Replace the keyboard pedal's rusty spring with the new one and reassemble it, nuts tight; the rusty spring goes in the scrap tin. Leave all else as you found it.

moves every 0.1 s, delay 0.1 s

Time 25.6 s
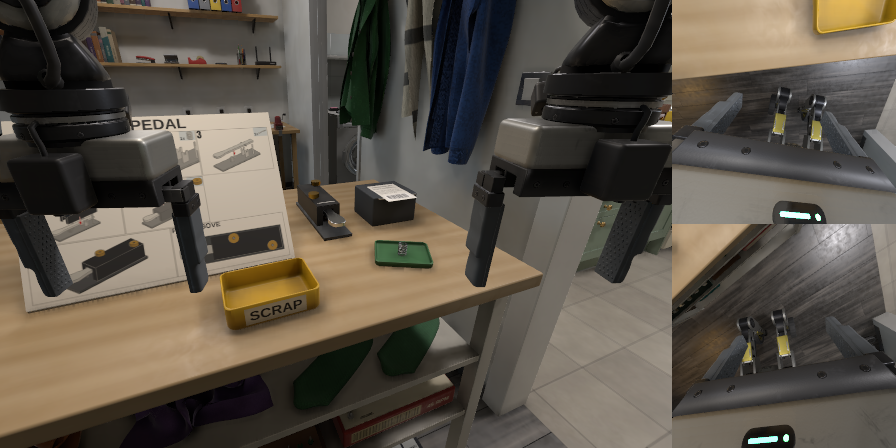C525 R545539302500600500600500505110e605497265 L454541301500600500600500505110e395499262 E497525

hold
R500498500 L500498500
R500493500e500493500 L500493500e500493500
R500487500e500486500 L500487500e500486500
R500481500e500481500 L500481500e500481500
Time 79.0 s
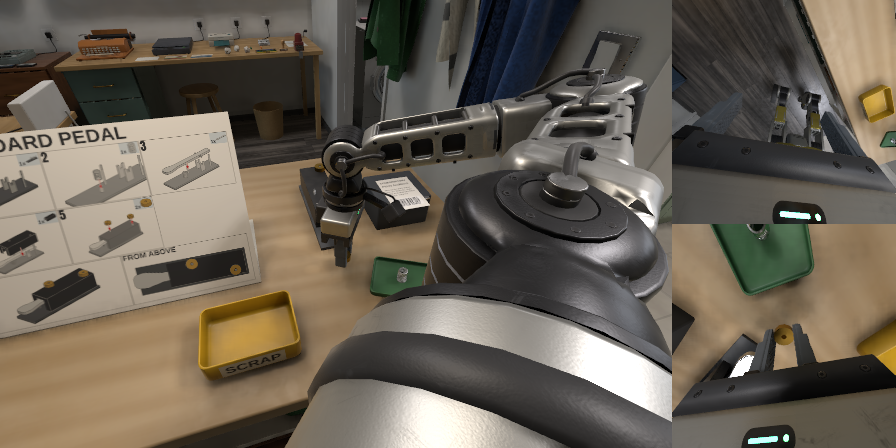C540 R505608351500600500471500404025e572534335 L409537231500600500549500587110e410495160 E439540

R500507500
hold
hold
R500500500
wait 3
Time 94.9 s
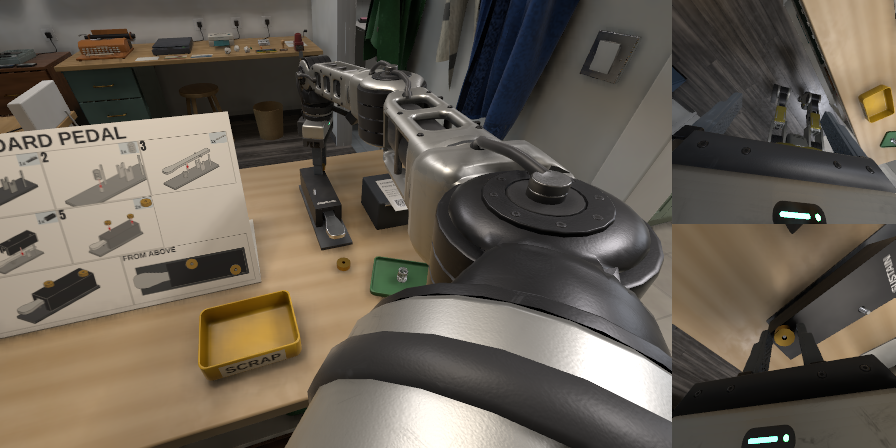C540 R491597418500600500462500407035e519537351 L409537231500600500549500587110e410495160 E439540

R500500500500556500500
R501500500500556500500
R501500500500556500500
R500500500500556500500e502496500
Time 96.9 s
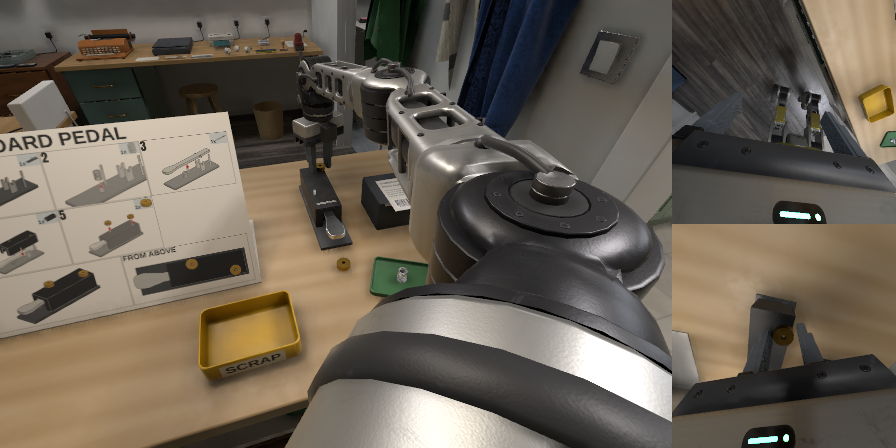C540 R492597418500600500575500566035e520536351 L409537231500600500549500587110e410495160 E439540

hold
R500500500
hold
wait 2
R500500500500477500500
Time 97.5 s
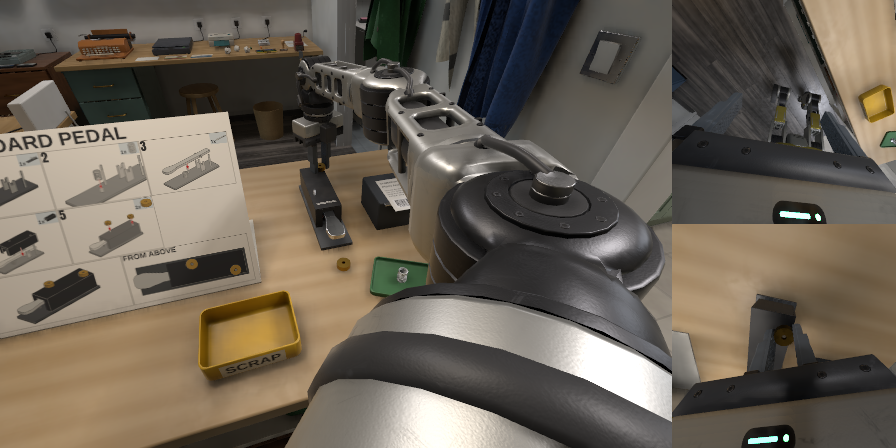C540 R491597418500600500575500566025e520536351 L409537231500600500549500587110e410495160 E439540

R500500500500454500500
R500500500500445500500
R500500500500444500500
R500500500500444500490
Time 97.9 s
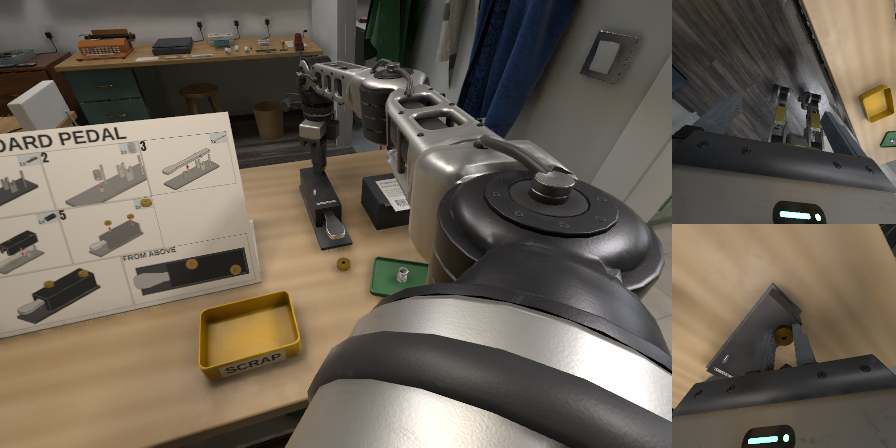C540 R491597418500600500521500598024e520536351 L409537231500600500549500587110e410495160 E439540

R500500500500444500500
R500500500500444500500
R500500500500444500500
R500500500500444500500
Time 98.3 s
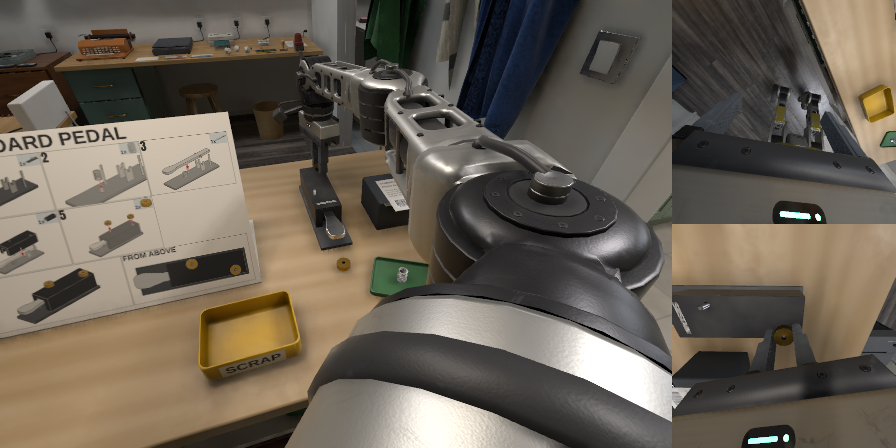C540 R491597418500600500434500575024e519536351 L409537231500600500549500587110e410495160 E439540

R500500500501444500500
R500500500501444500500
R500500500500444500500
R500500500500444500500
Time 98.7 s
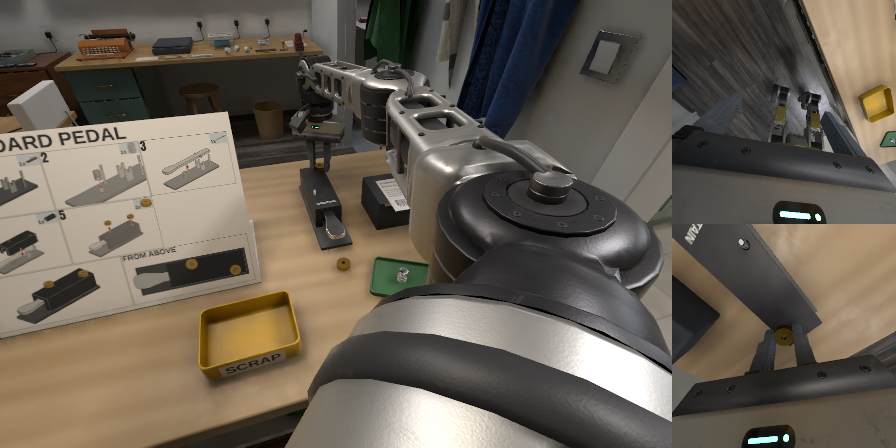C540 R491597417500600500401500513024e520536351 L409537231500600500549500587110e410495160 E439540

R500500500500444500500
R500500500500445500500
R500500500500445500500
R500500500500444500500
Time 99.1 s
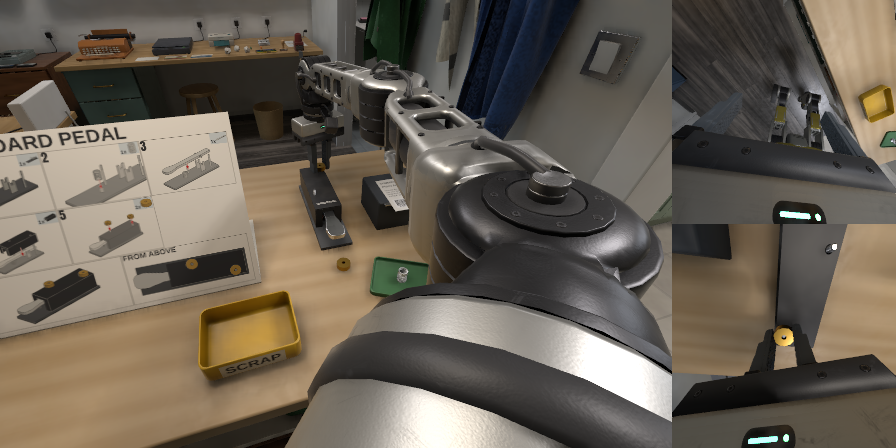C540 R491597418500600500430500428024e519537351 L409537231500600500549500587110e410495160 E439540

R500500500500444500500
R500500500500444500500
R500500500500444500500
R500500500500444500500
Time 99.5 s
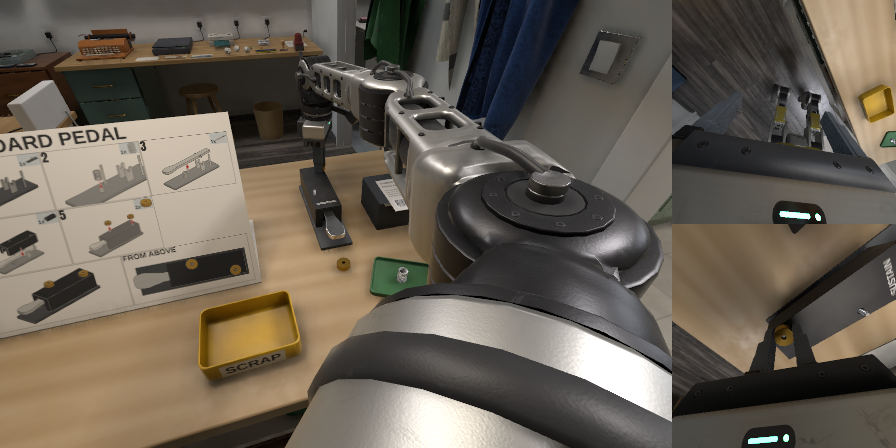C540 R491597418500600500496500400024e519537351 L409537231500600500549500587110e410495160 E439540

R500500500500444500500
R500500500500444500500
R500500500500444500500
R500500500500444500500
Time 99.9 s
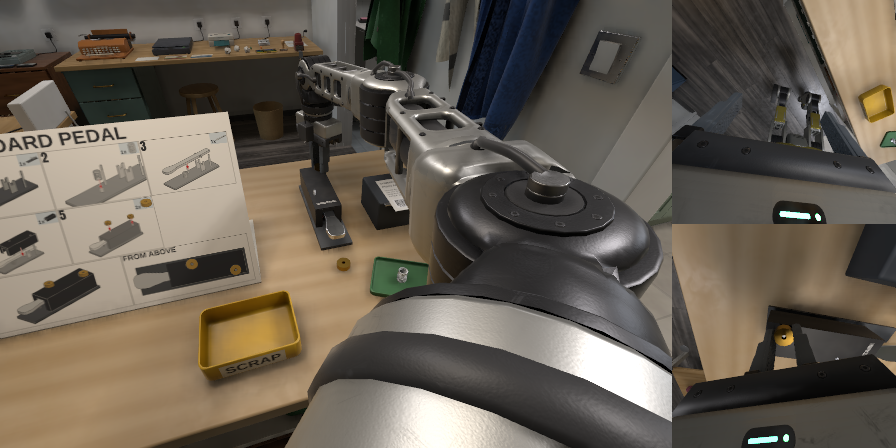C540 R491597418500600500571500429024e520537351 L409537231500600500549500587110e410495160 E439540

R500500500500444500500
R500500500500444500500
R500500500500448500511
R500500500500467500500
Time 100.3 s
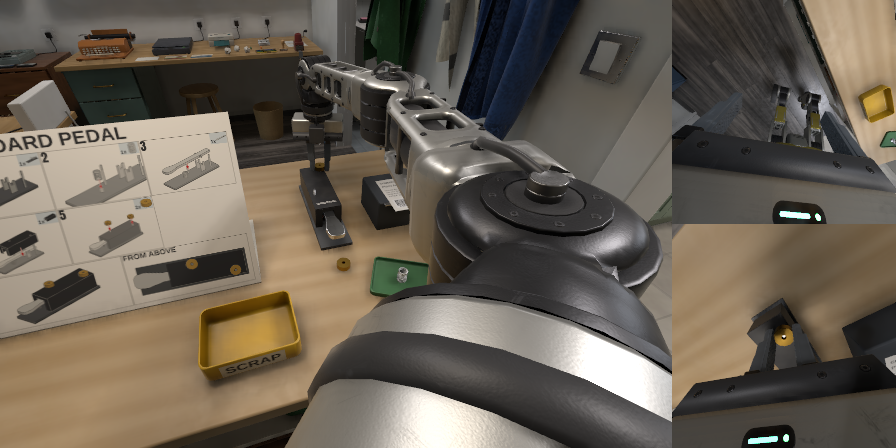C540 R491597418500600500600500504024e520537351 L409537231500600500549500587110e410495160 E439540

hold
hold
R500500500500504500500
R500500500500523500500
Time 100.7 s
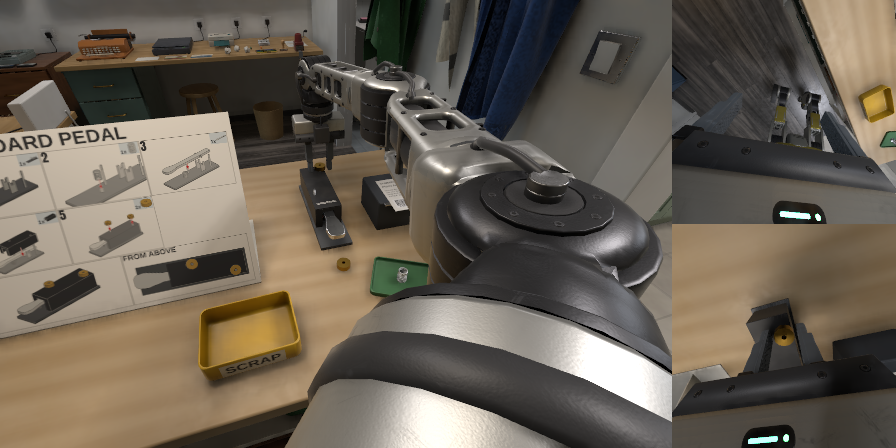C540 R491597418500600500597500523035e520537351 L409537231500600500549500587110e410495160 E439540

R500500500500544500500e499496501
R500500500500554500500
R500499500500556501500
R500500500500556501500
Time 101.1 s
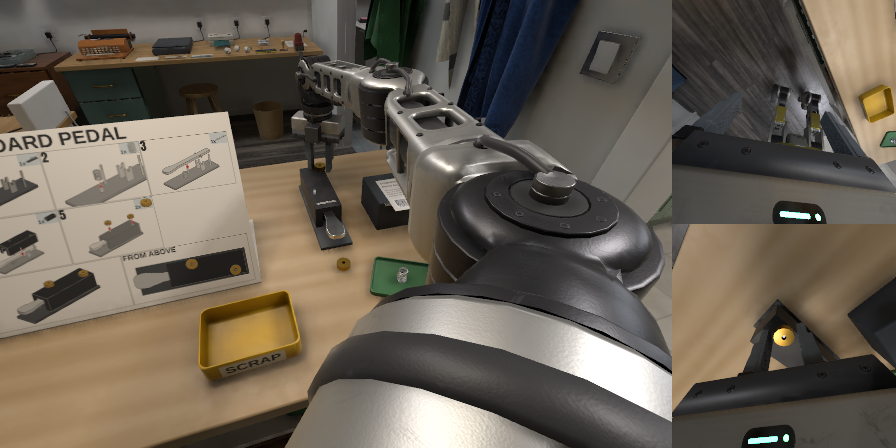C540 R491597418500600500592500461035e520536351 L409537231500600500549500587110e410495160 E439540

R500500500500556500500
R500500500500555500500
R500500500500555500500
R500500500500556500500
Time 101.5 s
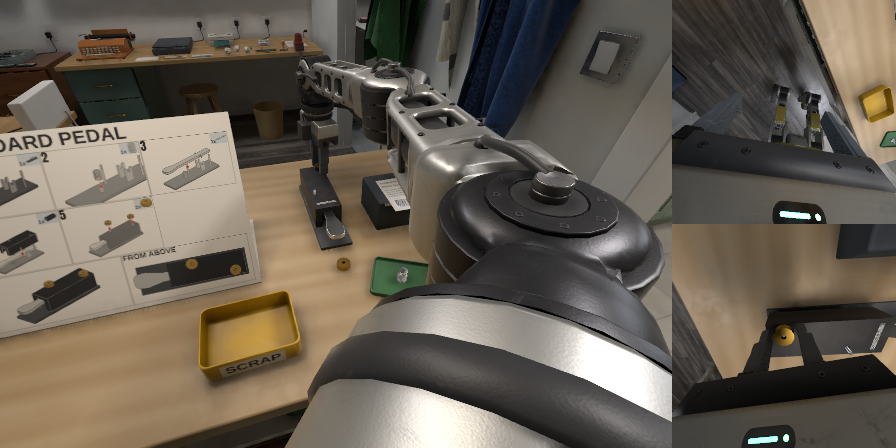C540 R492597418500600500533500406035e520536351 L409537231500600500549500587110e410495160 E439540

R499500500500556500500
R500500500500556500500
R500500500500556500500
R501500500500556500500
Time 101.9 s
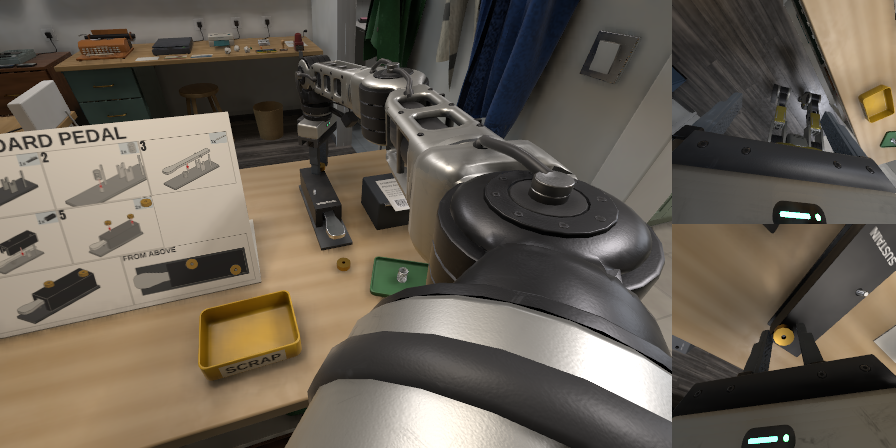C540 R491597418500600500453500412035e520536351 L409537231500600500549500587110e410495160 E439540

R500500500500556500500
R500500500500556500500
R500500500500555500500
R500500500500555500500
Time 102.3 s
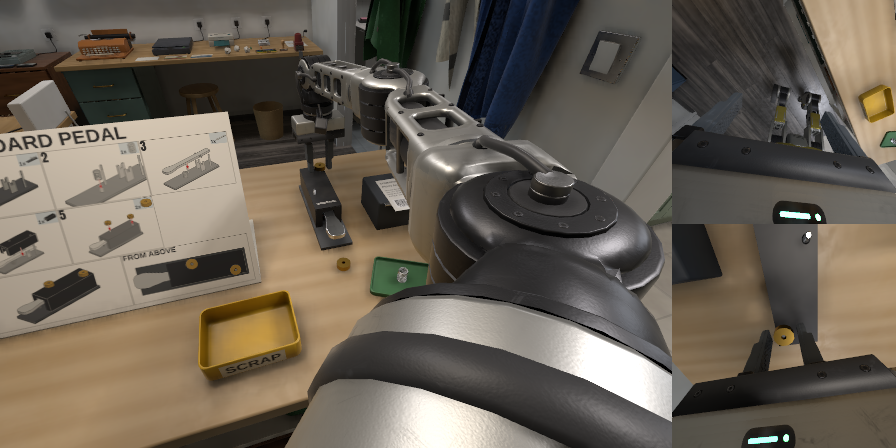C540 R491597418500600500403500475035e520536351 L409537231500600500549500587110e410495160 E439540

R500500500500556500500
R500500500500556500500
R500500500500556500500
R500500500500556500500
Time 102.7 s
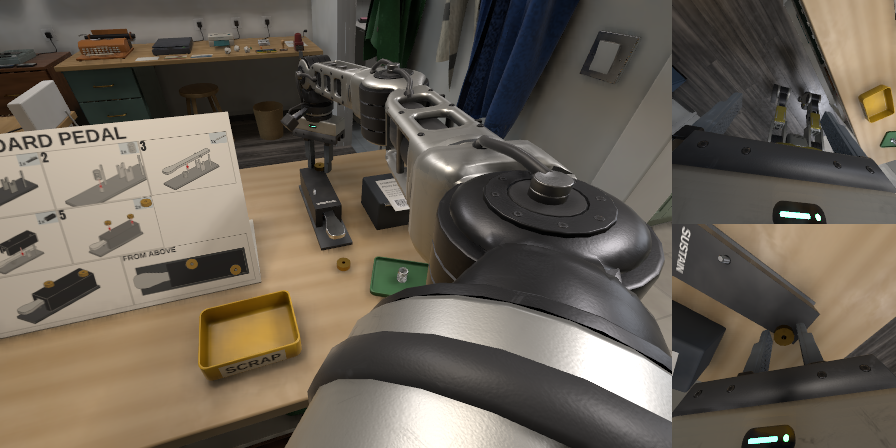C540 R491597418500600500416500554035e520536351 L409537231500600500549500587110e410495160 E439540

R500500500500556500500
R500500500500556500500
R500500500500556500500
R500500500500555500500
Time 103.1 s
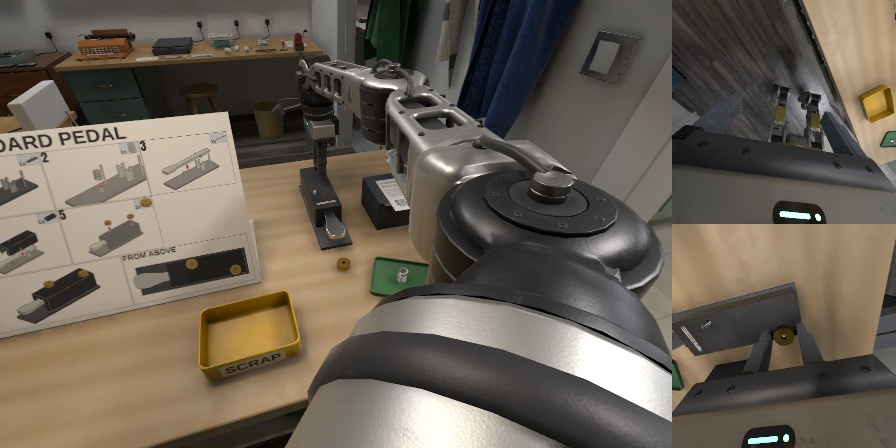C540 R491597418500600500484500599035e520536351 L409537231500600500549500587110e410495160 E439540

R500500500500555500500
R500500500500556500500
R500500500500552501500e501496501
R500500500500533501500
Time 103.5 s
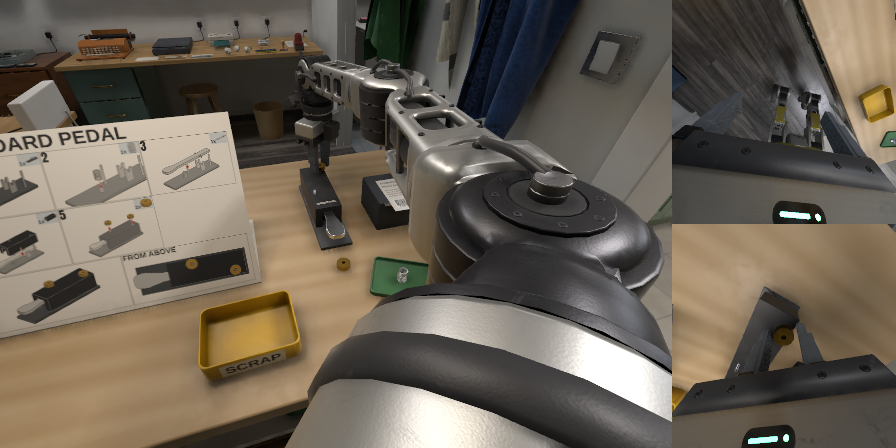C540 R491597418500600500561500579035e520536351 L409537231500600500549500587110e410495160 E439540

hold
R500501500499502500500
R500500500500500500481
hold
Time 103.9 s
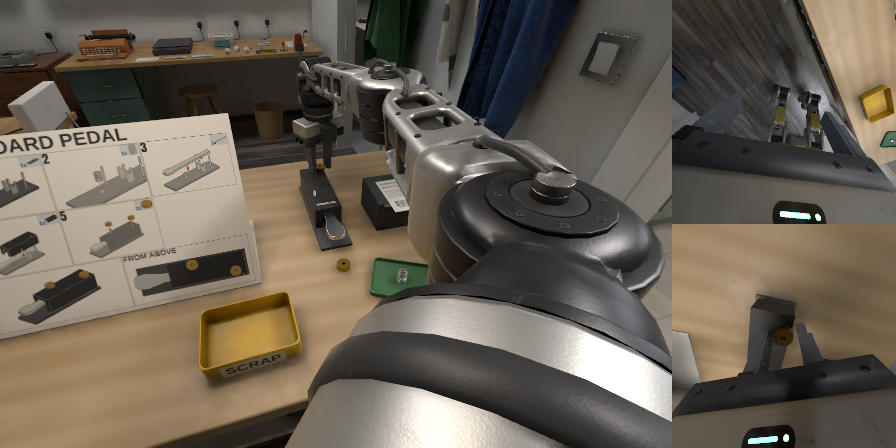C540 R491598418500600500575500566035e519536351 L409538231500600500549500587110e410495160 E439540

hold
hold
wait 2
R500500500500477500500
R500500500500454500500
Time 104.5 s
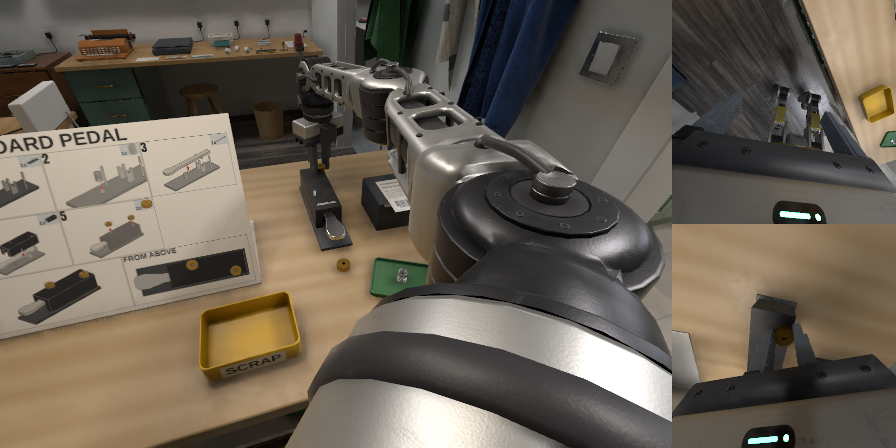C540 R491598418500600500573500569025e520536351 L409538231500600500549500587110e410495160 E439540

R500500500500445500500
R501500500500444500500
R501500500500444500500
R501500500500444500500
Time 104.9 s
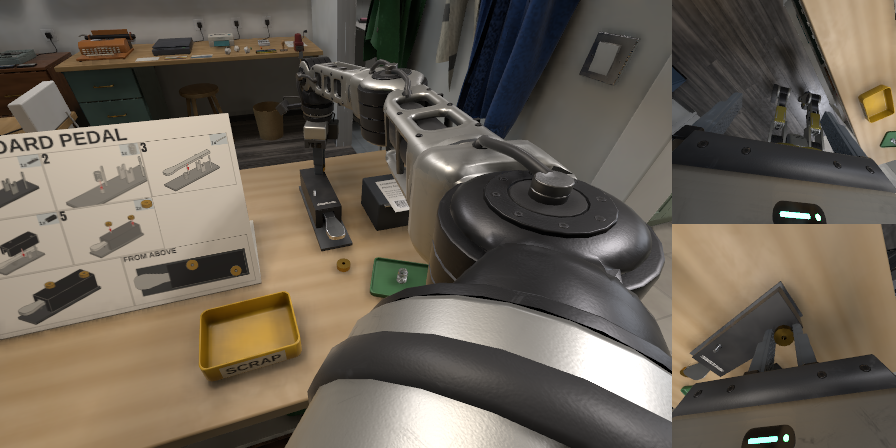C540 R491598418499600500500500600025e520536351 L409538231500600500549500587110e410495160 E439540

R501500500501444500500
R500500500501444500500
R500500500500445500500
R500500500500445500500
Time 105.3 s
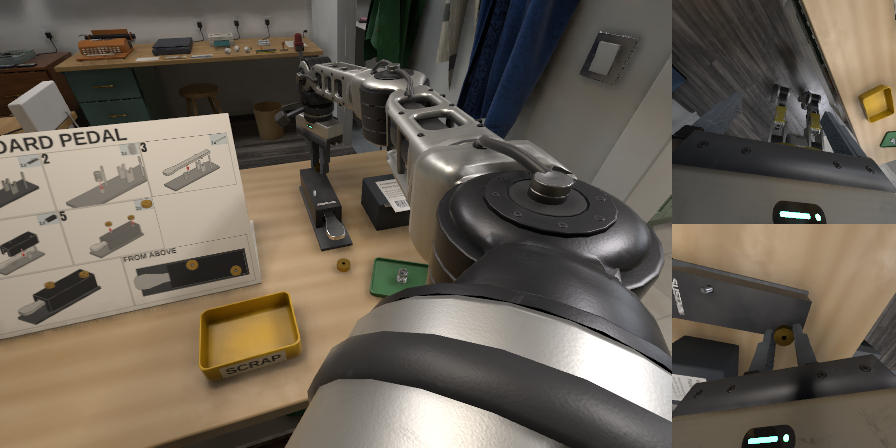C540 R491598417499600500427500568025e520536351 L409538231500600500549500587110e410495160 E439540

R500500500501444500500
R500500500501444500500
R500500500500444500500
R500500500500444500500
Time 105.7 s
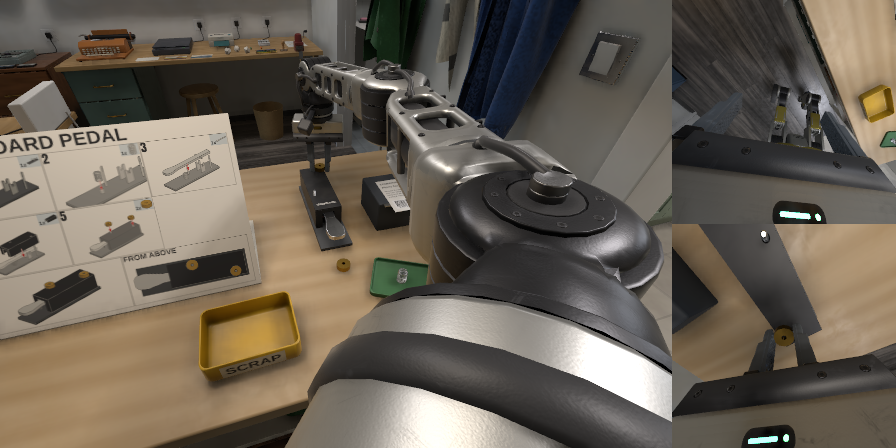C540 R491598418500600500400500492025e520536351 L409538231500600500549500587110e410495160 E439540

R500500500500444500500
R500500500500444500500
R500500500500444500500
R500500500500444500500
